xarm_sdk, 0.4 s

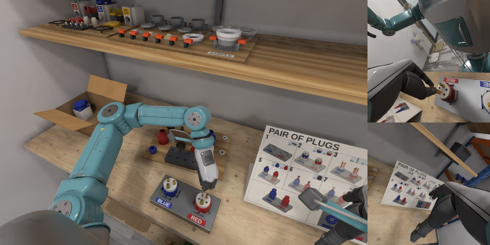R 491 -75 342, 9 11 -99, 99 6 10, 96, tips 15 -12 123, 21 106 124, 4 106 125. L 420 185 150, 0 0 -100, 22 98 0, 0, tips 15 -37 124, 16 -55 126, 7 -45 64. Base. Camera 202 -31 668, 42 64 -65, 84 -55 0
right.set_servo_cartesian([491.2, -74.7, 341.9, 174.4, -6.2, 94.1])
right.set_gripper_position(850)
right.move_thumb(15.0, -12.0, 123.1)
right.move_index(21.2, 105.6, 124.3)
right.move_middle(4.0, 106.3, 125.3)
left.set_servo_cartesian([419.9, 185.2, 150.3, 179.9, 0.2, 167.3])
left.set_gripper_position(0)
left.move_thumb(15.2, -36.7, 124.4)
left.move_index(16.4, -54.6, 125.8)
left.move_middle(6.8, -44.5, 63.5)
base.move(0.0, 0.0, 0.0)

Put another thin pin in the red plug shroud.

right.set_servo_cartesian([491.3, -74.8, 341.9, 174.4, -6.2, 94.2])
left.set_servo_cartesian([421.3, 187.1, 147.3, 180.7, 0.2, 167.3])
left.move_thumb(16.3, -46.9, 121.2)
left.move_index(18.1, -43.5, 122.0)
left.move_middle(6.7, -44.5, 63.3)
base.move(0.1, -0.2, 0.0)
